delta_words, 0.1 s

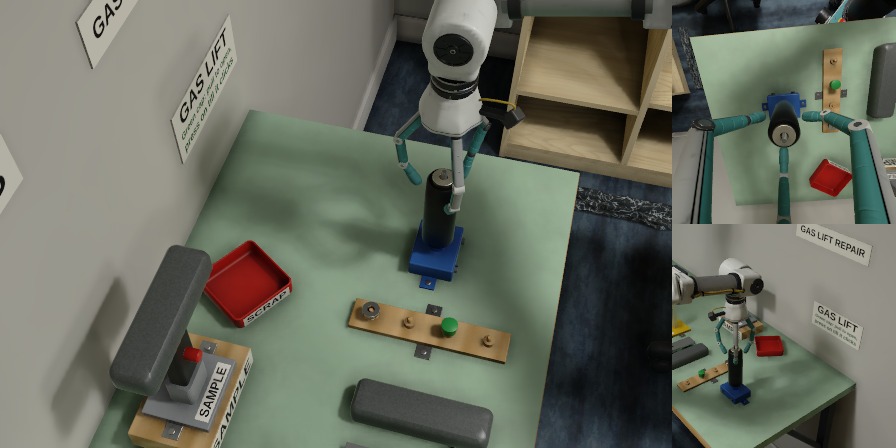R 121 982 789, 0 100 0, -78 0 -63, 63, tips 0 -38 199, 33 19 200, -33 19 199. Camera 1160, -3 80 59, 100 3 0

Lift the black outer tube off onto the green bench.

R down 2 tipaway 0 close 1t500501500i499499500m500500500
